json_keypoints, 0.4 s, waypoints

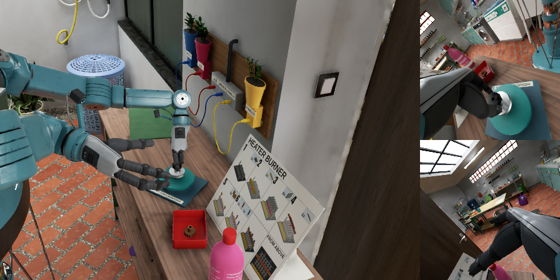R 508 -108 449, 92 30 -25, 31 -95 -3, 96, tips 15 -12 123, 21 106 124, 4 106 125. L 542 341 104, 0 0 -100, -5 100 0, 18, tips 16 -23 125, 15 -68 125, 7 -45 63. Base. Camera 559 -697 877, 7 84 -54, 100 -6 5
{"right": {"points": [397.3, -144.3, 478.9, 489.8, -52.6, 450.7, 525.5, -163.0, 447.7], "thumb": [15.0, -12.0, 123.1], "index": [21.2, 105.6, 124.3], "middle": [4.0, 106.3, 125.3]}, "left": {"points": [542.5, 341.4, 223.5, 541.4, 360.4, 103.5, 543.3, 322.3, 103.5], "thumb": [15.8, -22.9, 124.6], "index": [14.9, -67.6, 125.4], "middle": [6.7, -44.6, 62.6]}, "base": [0.0, 0.0, 0.000]}

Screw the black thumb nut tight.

{"right": {"points": [397.3, -144.0, 479.0, 489.8, -52.3, 450.8, 525.5, -162.6, 447.9]}, "left": {"points": [542.4, 342.1, 222.8, 524.5, 359.0, 102.8, 560.3, 325.2, 102.8], "thumb": [15.2, -15.2, 124.6], "index": [14.8, -76.3, 125.4], "middle": [6.7, -43.1, 68.5]}, "base": [0.0, 0.1, 0.000]}
